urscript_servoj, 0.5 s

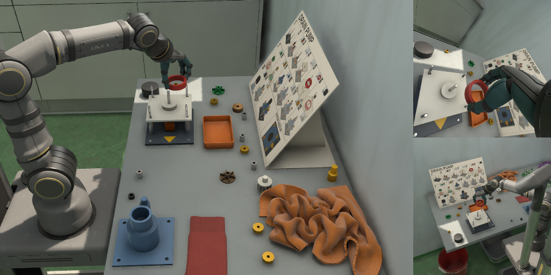R joints -6 -15 28 108 18 49 -19, 345 271 175, 0 -1 -100, 68 73 0, 51, tips 12 8 105, 18 71 105, 3 71 105. Torso joints 374. Base. Camera 410 -754 809, 1 77 -63, 100 -3 -1
servoj([-0.0987, -0.2550, 0.4972, 1.8812, 0.3091, 0.8635, -0.3242])
rq_move(93)
set_thumb([0.012, 0.008, 0.105])
set_index([0.018, 0.071, 0.105])
set_middle([0.003, 0.071, 0.105])
set_torso([0.374])
set_base([0.000, 0.000, 0.0000])

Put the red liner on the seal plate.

servoj([-0.2166, -0.1923, 0.4845, 2.0411, 0.4479, 0.6948, -0.5884])
rq_move(140)
set_thumb([0.012, 0.019, 0.104])
set_index([0.017, 0.064, 0.105])
set_middle([0.003, 0.067, 0.105])
set_base([0.000, 0.000, -0.0001])
